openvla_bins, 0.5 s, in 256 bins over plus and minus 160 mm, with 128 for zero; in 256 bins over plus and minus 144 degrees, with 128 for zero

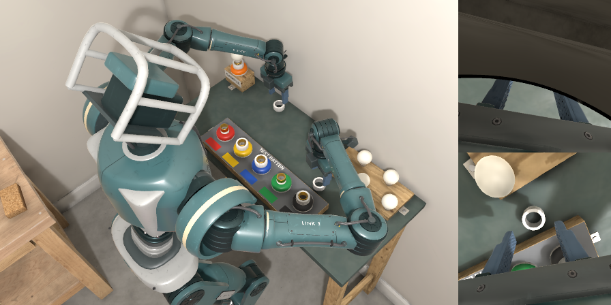R 277 64 1302, 12 58 81, 39 72 -57, 57. L 174 -202 1517, 17 54 83, 64 58 -51, 57. Base. Camera 1195, -11 -58 -81

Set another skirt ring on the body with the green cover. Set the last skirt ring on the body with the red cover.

129 130 132 127 122 119 132 128 128 128 128 128 128 132 128 128 128
